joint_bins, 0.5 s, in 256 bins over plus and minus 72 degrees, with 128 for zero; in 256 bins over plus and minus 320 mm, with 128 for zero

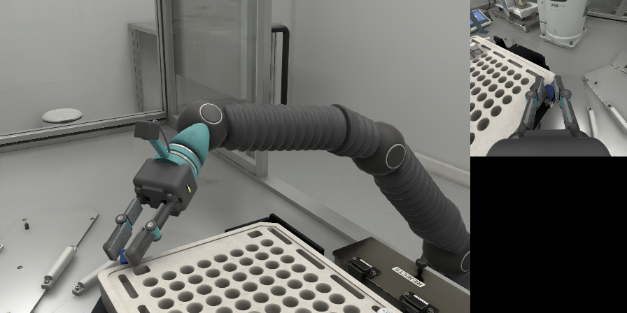R joints 4 36 45 47 51 127, 882 82 919, 74 52 -41, 57 -82 -1, 19. Torso joints 141. Camera 1027 588 1240, -48 -80 -36, -86 52 0

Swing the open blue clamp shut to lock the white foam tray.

131 136 114 135 143 122 96 128
